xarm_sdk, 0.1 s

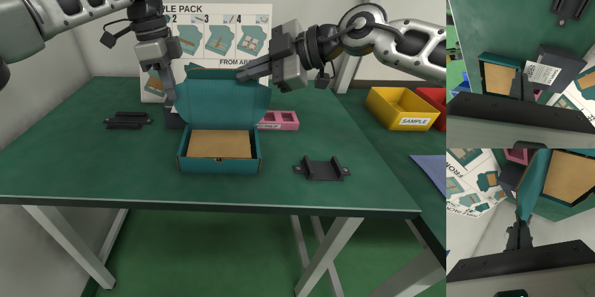R 572 -41 185, 38 80 -46, -79 4 -61, 2. L 593 117 130, -2 -17 -99, 100 -4 -2, 2. Base. Head 0 40. Camera 125 0 359, 77 0 -64, 0 -100 0
right.set_servo_cartesian([572.5, -41.2, 185.3, -127.0, 40.6, -51.7])
right.set_gripper_position(18)
left.set_servo_cartesian([592.7, 116.8, 130.5, -179.1, 9.7, 88.0])
left.set_gripper_position(18)
base.move(0.0, 0.0, 0.0)
head.move(0.1, 40.1)

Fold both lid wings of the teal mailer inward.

right.set_servo_cartesian([569.2, -42.1, 180.0, -113.8, 30.1, -44.0])
right.set_gripper_position(24)
left.set_servo_cartesian([592.4, 116.6, 130.4, -178.7, 9.8, 88.1])
left.set_gripper_position(24)
